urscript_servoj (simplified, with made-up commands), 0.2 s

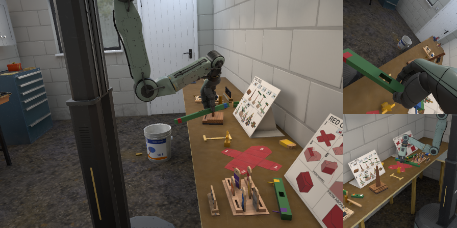R joints -19 1 112 25 -105 -85, 419 192 209, 19 -16 -97, -33 92 -22, 24, tips 20 35 148, 31 79 150, 8 79 149, -14 51 67. Torso joints 834. Base. Camera 344 -1049 601, -10 94 -32, 99 9 -6
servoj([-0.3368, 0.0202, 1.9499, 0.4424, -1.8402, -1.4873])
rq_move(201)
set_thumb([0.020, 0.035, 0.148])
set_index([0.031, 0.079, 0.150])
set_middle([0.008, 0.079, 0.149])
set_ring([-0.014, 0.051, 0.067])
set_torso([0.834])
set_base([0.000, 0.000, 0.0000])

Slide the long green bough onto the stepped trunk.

servoj([-0.3861, 0.0257, 2.0008, 0.4263, -1.7995, -1.2836])
rq_move(234)
set_thumb([0.024, 0.069, 0.135])
set_index([0.029, 0.061, 0.144])
set_middle([0.007, 0.062, 0.142])
set_ring([-0.013, 0.051, 0.068])
set_base([0.000, 0.000, -0.0002])
